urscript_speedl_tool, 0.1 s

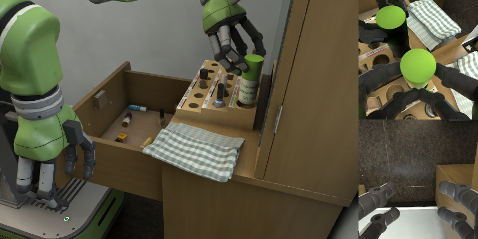R -184 358 321, 0 100 0, 30 0 95, 50, tips 18 -33 147, 18 33 147, -18 33 147, -18 -33 147. L 141 248 551, 43 77 -47, -74 0 -68, 31, tips 18 23 146, 18 -24 146, -18 -4 146, -18 6 146. Base. Camera 564, 1 57 82, 100 -1 0

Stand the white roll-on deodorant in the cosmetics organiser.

speedl(in_tool([0.000, 0.000, 0.000, 0.00, 0.00, 0.00]), a=5) # right
rq_move(153) # right
set_thumb([0.000, 0.000, 0.000]) # right
set_index([0.000, 0.000, 0.000]) # right
set_middle([0.000, 0.000, 0.000]) # right
set_ring([0.000, 0.000, 0.000]) # right
speedl(in_tool([-0.017, 0.004, 0.019, 0.00, 0.00, 0.00]), a=5) # left
rq_move(221) # left
set_thumb([0.000, 0.000, 0.000]) # left
set_index([0.000, 0.000, 0.000]) # left
set_middle([0.000, 0.000, 0.000]) # left
set_ring([0.000, 0.000, 0.000]) # left
set_base([0.000, 0.000, 0.00])
